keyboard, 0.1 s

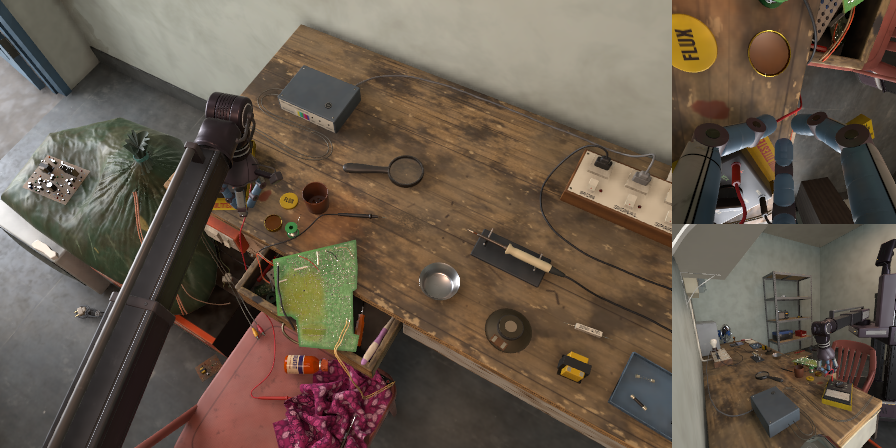R -304 1007 582, -11 96 -27, -78 -26 -58, 17, tips 0 -16 146, 14 8 146, -14 8 146. Camera 1059, -9 88 46, 100 10 0

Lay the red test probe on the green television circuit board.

> a1 s3 e2 x1
